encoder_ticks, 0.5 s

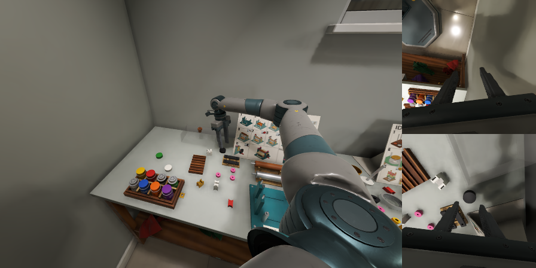R joints 86 62 -94 80 -89 97 7, 562 -547 66, -26 -4 -96, 18 -98 0, 54. L joints 72 82 -43 131 101 -99 20, 436 406 269, 23 -13 -97, 50 87 0, 58. Torso joints 669. Base. Head -36 36. Camera 126 -52 609, 65 -47 -59, -59 -81 0
3024,2756,978,2953,1041,3151,2127,54,2862,2976,1555,3536,3202,925,2275,58,669,0,0,2048,1639,2457

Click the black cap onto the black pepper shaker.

3013,2754,976,2952,1035,3138,2131,54,2863,2976,1555,3536,3202,924,2275,58,669,0,0,2048,1641,2457
